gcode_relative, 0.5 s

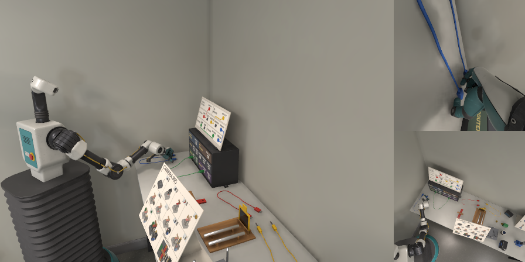R 702 -289 2, 52 -44 -73, 65 76 1, 21, tips 16 22 106, 17 72 108, 6 43 74, -10 40 66, -21 39 60. Base. Camera -570 -1412 824, 77 55 -33, 57 -82 -2

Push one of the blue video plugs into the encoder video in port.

G91 G1 X0.0 Y0.0 Z-0.4 A0.0 B0.0 C0.0 S13.5
M100 (thumb) 1.1 4.6 -0.1
M100 (index) 0.7 -5.9 -0.3
